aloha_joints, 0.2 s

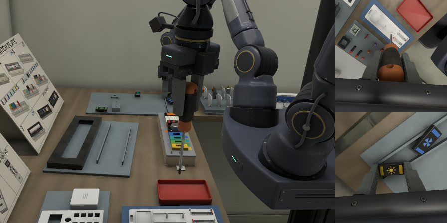R joints 55 26 4 102 -23 38 -4, 303 -528 31, -1 1 -100, 51 86 0, 42. L joints -41 1 -35 106 -19 76 -41, 364 251 281, 0 0 -100, -79 -61 1, 33. Torso joints 508. Base. Camera 481 869 529, -12 -91 -38, -99 10 7
[-0.718, 0.023, -0.610, 1.843, -0.340, 1.335, -0.718, 0.30, 0.962, 0.456, 0.076, 1.789, -0.410, 0.668, -0.070, 0.38, 0.508, 0.000, 0.000, 0.000]

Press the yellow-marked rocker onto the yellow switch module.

[-0.718, 0.022, -0.610, 1.843, -0.340, 1.335, -0.717, 0.00, 0.950, 0.394, 0.081, 1.799, -0.392, 0.716, -0.065, 0.29, 0.508, 0.000, 0.000, 0.000]
